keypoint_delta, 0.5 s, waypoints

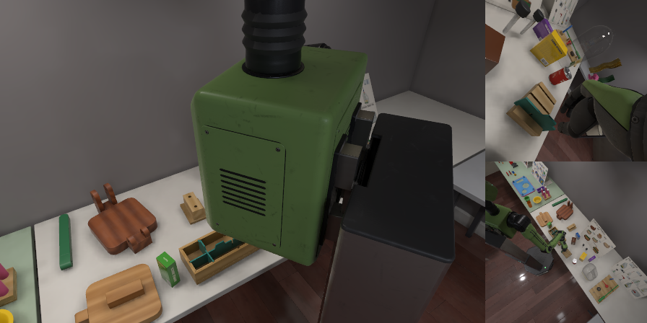R 118 813 787, 29 90 -33, 81 -5 58, 18, tips 15 30 124, 23 63 125, 6 63 125, -10 40 66. Base. Camera 1668, -2 59 81, 100 3 0

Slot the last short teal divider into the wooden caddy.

R503546504487497491495501495t500500500r500500499 B500500500
